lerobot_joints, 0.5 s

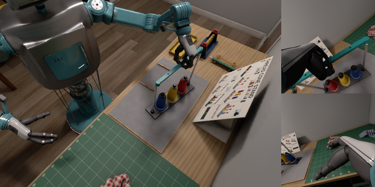R joints 5 64 2 132 75 -40 64, 448 -205 209, 10 86 -50, 99 -12 0, 96, tips 15 -12 123, 21 106 124, 4 106 125. L joints 66 53 -18 92 64 -93 26, 566 387 289, 4 -26 -97, -99 -10 -1, 4, tips 19 -33 106, 18 -58 108, 6 -45 63. Torso joints 286. Base. Camera 878 -73 860, -44 33 -84, 59 81 1
{"right_j1.pos": 4.8, "right_j2.pos": 63.7, "right_j3.pos": 1.7, "right_j4.pos": 131.8, "right_j5.pos": 74.8, "right_j6.pos": -39.6, "right_j7.pos": 64.3, "right_grip.pos": 100, "right_thumb_x.pos": 15.0, "right_thumb_y.pos": -12.0, "right_thumb_z.pos": 123.1, "right_index_x.pos": 21.2, "right_index_y.pos": 105.6, "right_index_z.pos": 124.2, "right_middle_x.pos": 4.0, "right_middle_y.pos": 106.3, "right_middle_z.pos": 125.3, "left_j1.pos": 66.3, "left_j2.pos": 53.3, "left_j3.pos": -17.7, "left_j4.pos": 92.0, "left_j5.pos": 63.6, "left_j6.pos": -93.5, "left_j7.pos": 26.4, "left_grip.pos": 4, "left_thumb_x.pos": 19.3, "left_thumb_y.pos": -33.1, "left_thumb_z.pos": 106.3, "left_index_x.pos": 18.2, "left_index_y.pos": -58.4, "left_index_z.pos": 108.4, "left_middle_x.pos": 6.2, "left_middle_y.pos": -45.4, "left_middle_z.pos": 62.6, "t1.pos": 285.6, "forward.pos": 0.0, "left.pos": 0.0, "turn_left.pos": 0.0}

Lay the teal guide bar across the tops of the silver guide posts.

{"right_j1.pos": 4.7, "right_j2.pos": 63.7, "right_j3.pos": 1.7, "right_j4.pos": 131.9, "right_j5.pos": 74.8, "right_j6.pos": -39.5, "right_j7.pos": 64.3, "right_grip.pos": 100, "right_thumb_x.pos": 15.0, "right_thumb_y.pos": -12.0, "right_thumb_z.pos": 123.1, "right_index_x.pos": 21.2, "right_index_y.pos": 105.6, "right_index_z.pos": 124.3, "right_middle_x.pos": 4.0, "right_middle_y.pos": 106.3, "right_middle_z.pos": 125.3, "left_j1.pos": 65.5, "left_j2.pos": 53.3, "left_j3.pos": -17.2, "left_j4.pos": 92.1, "left_j5.pos": 64.0, "left_j6.pos": -92.7, "left_j7.pos": 26.6, "left_grip.pos": 0, "left_thumb_x.pos": 19.3, "left_thumb_y.pos": -43.0, "left_thumb_z.pos": 101.3, "left_index_x.pos": 20.2, "left_index_y.pos": -48.4, "left_index_z.pos": 103.2, "left_middle_x.pos": 6.2, "left_middle_y.pos": -45.4, "left_middle_z.pos": 62.7, "t1.pos": 285.6, "forward.pos": 0.1, "left.pos": 0.0, "turn_left.pos": 0.0}
